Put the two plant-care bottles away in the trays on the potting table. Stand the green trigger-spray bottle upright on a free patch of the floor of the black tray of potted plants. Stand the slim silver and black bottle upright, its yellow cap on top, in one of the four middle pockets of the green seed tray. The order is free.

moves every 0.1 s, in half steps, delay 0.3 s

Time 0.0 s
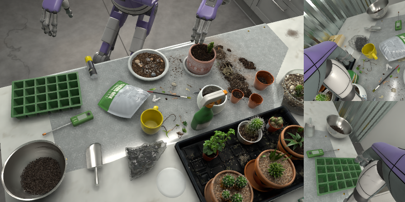C556 R428666445500600500460500408096t515488623i521606624m504606625r487607622e375639504 L557660440500600500540500592096t515512623i521394624m504394625r487393622e589665508

hold
R503508502498504499500t500506501i500494501m500494500r500494500e499498502
R508522506497510498500t500511501i500489501m500488500r500488500e498490506
R516540509495518494500t500511501i500488501m500488500r500488500e502494501
R522556514492524491500t500512500i500488500m500488500r500488500
R528568516488528489500t500512500i500489500m500488500r500488500
R530572517488530489500t500502500i500501500m500499500r500495500e514508485
R530576520488532489500t501516500i500493500m500495500r500495500e519500484
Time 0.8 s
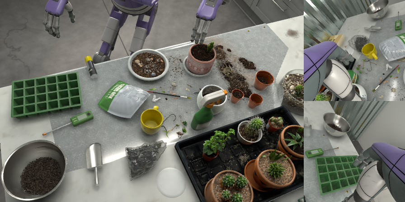C556 R430672446503600497452499412079t515500624i521593626m504594625r488594622e375638505 L557660440500600500540500592096t515512623i521394624m504394625r487393622e589665508

R528572519488534489500t500502500i500497500m500497500e526494482
R530574520490534487500t500502500m500495500e534502475
R530574517488532489500t500507499i500496500m500497500e540500473
R531576518488532489500t500499500i500499500e544510468
R530574517488532489500t500498500e544526465
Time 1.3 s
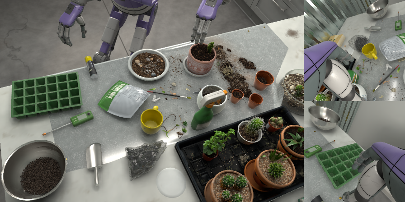C556 R438691450510598485430496429056t515513625i521583626m504584625r488584622e379641501 L557660440500600500540500592096t515512623i521394624m504394625r487393622e589665508

R528572519488532489500
R528570519488532489500e544546465
R526560515490528490500e548522473
R519548512493520492500e542512481
R511528508496512495500
